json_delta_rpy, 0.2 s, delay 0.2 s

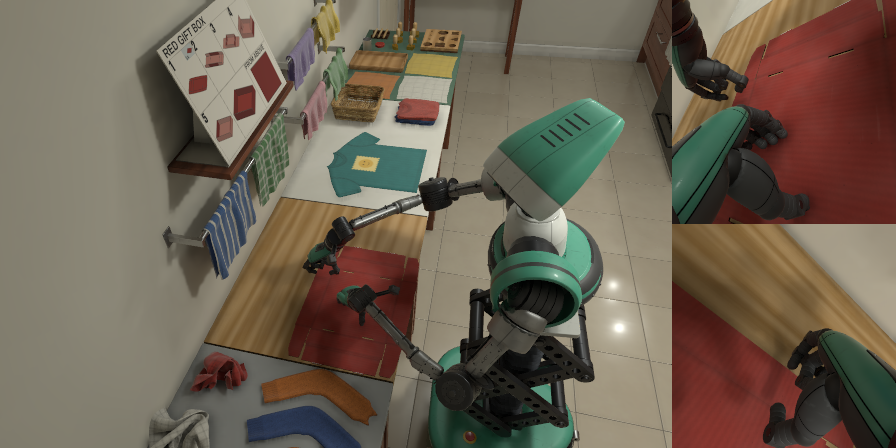R 632 -52 22, -15 -1 -99, 99 0 -15, 27, tips 16 17 107, 16 75 107, 6 44 74, -10 40 66, -21 39 60. L 493 73 17, 0 0 -100, -51 86 0, 70, tips 15 -4 124, 21 -90 125, 4 -89 124, -12 -92 122, -28 -93 108. Base. Camera 262 1020 1303, 21 -70 -68, -97 -23 -6

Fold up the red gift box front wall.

{"right": {"position": {"x": -1.3, "y": 0.0, "z": 2.0}}}
